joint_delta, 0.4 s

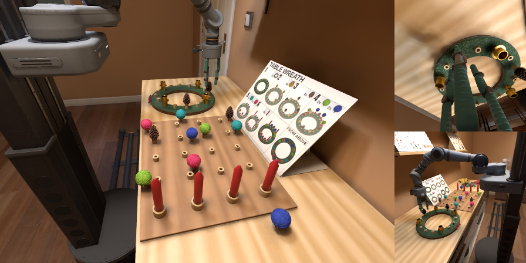R joints -46 24 70 63 -13 53 -3, 615 297 103, 1 2 -100, 17 -98 -2, 51. Torso joints 892. Base. Camera 309 -669 457, 20 80 -56, 97 -23 3

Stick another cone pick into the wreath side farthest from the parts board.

R447675393680671372437506 B500500500
